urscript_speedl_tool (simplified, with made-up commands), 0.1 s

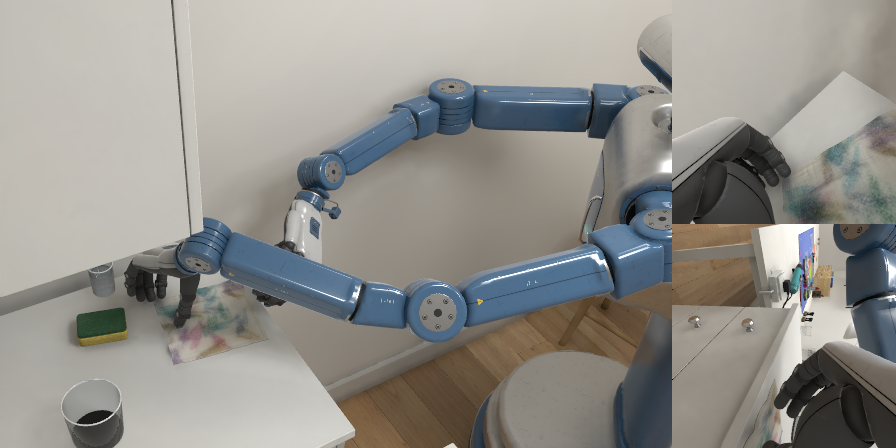R -92 1157 1221, -71 62 -33, 41 -1 -91, 42, tips 22 35 177, 30 98 178, 6 98 178, -18 99 172, -39 102 155. L -289 1183 1186, -18 98 -10, 59 3 -80, 72, tips 22 -18 176, 30 -112 178, 6 -111 178, -18 -112 172, -40 -115 155. Camera 1206, 3 62 78, 100 -5 0

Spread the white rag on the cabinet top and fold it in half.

right: speedl(in_tool([0.000, 0.000, 0.000, 0.00, 0.00, 0.00]), a=5)
right: rq_move(175)
right: set_thumb([0.000, 0.000, 0.000])
right: set_index([0.000, 0.000, 0.000])
right: set_middle([0.000, 0.000, 0.000])
right: set_ring([0.000, 0.000, 0.000])
right: set_little([0.000, 0.000, 0.000])
left: speedl(in_tool([0.034, 0.046, -0.099, -0.02, 0.21, 0.19]), a=5)
left: rq_move(150)
left: set_thumb([-0.002, -0.059, -0.002])
left: set_index([-0.003, 0.051, -0.002])
left: set_middle([0.000, 0.036, 0.000])
left: set_ring([0.000, 0.042, 0.000])
left: set_little([0.000, 0.027, 0.000])
